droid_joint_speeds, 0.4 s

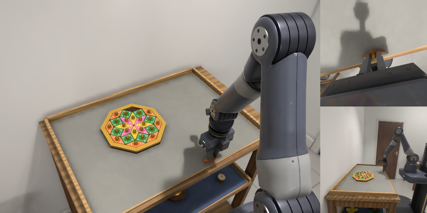R joints 18 38 113 0 28 -18, 381 -106 28, 0 0 -100, -1 -100 0, 19. Torso joints 502. Base. Camera -41 414 831, 61 -41 -67, -53 -85 4

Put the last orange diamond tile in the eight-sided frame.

[0.00, -0.07, 0.01, 0.00, 0.06, 0.00, 0.93, 0.000, 0.000, 0.000, 0.000]
